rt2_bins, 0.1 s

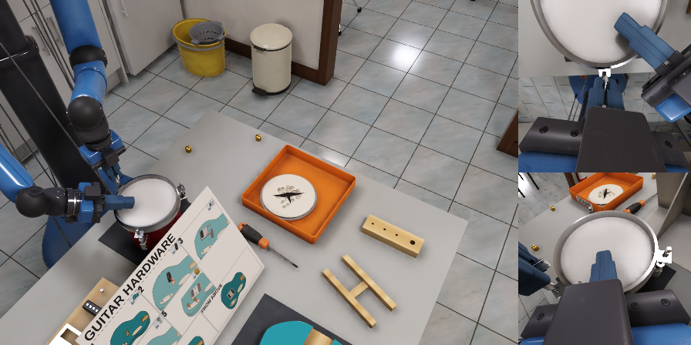R 582 79 154, 26 86 -43, 96 -29 0, 0. L 502 82 191, 0 0 -100, 16 -99 0, 8. Base. Camera 1343 8 1100, -53 33 -78, 57 82 -3

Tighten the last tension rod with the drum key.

0 128 128 128 128 128 128 254 128 128 128 128 128 173 254 128 128 128
